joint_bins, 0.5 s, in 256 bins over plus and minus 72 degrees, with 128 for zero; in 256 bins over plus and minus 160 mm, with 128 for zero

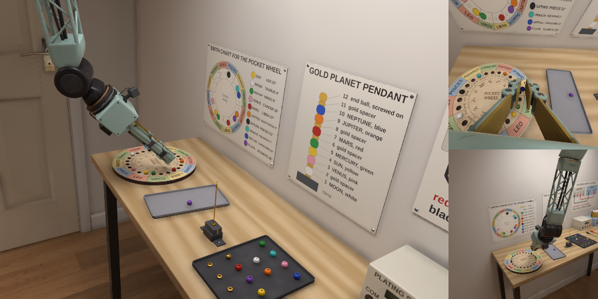R joints -38 49 118 -118 38 -16, 785 364 78, 69 -15 -71, -20 -98 1, 12. Torso joints 153. Base. Camera 346 -567 564, 52 75 -41, 84 -54 8

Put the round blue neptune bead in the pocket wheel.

121 139 92 183 132 87 13 128 128 128 128
